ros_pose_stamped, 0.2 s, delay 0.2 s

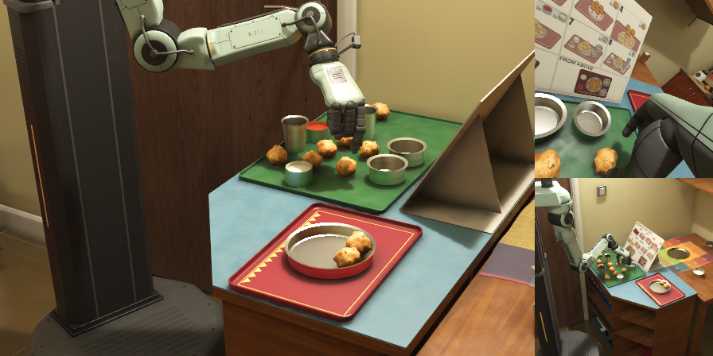R 497 321 91, 0 0 -100, 96 -28 0, 37, tips 20 18 149, 20 94 150, 8 53 89, -13 48 79. Camera 1797 -844 861, -72 53 -44, 60 80 -3
pose: {position: {x: 0.4970, y: 0.3213, z: 0.0909}, orientation: {x: 0.800, y: 0.601, z: 0.000, w: 0.002}}
gripper: {position: 0.0366}
thumb: {thumb_x: 0.0195, thumb_y: 0.0177, thumb_z: 0.1487}
index: {index_x: 0.0199, index_y: 0.0942, index_z: 0.1497}
middle: {middle_x: 0.0077, middle_y: 0.0526, middle_z: 0.0890}
ring: {ring_x: -0.0132, ring_y: 0.0485, ring_z: 0.0794}

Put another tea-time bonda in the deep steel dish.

pose: {position: {x: 0.4977, y: 0.3218, z: 0.0495}, orientation: {x: 0.799, y: 0.601, z: 0.000, w: 0.002}}
gripper: {position: 0.0285}
thumb: {thumb_x: 0.0195, thumb_y: 0.0239, thumb_z: 0.1487}
index: {index_x: 0.0199, index_y: 0.0889, index_z: 0.1497}
middle: {middle_x: 0.0075, middle_y: 0.0528, middle_z: 0.0887}
ring: {ring_x: -0.0132, ring_y: 0.0485, ring_z: 0.0795}
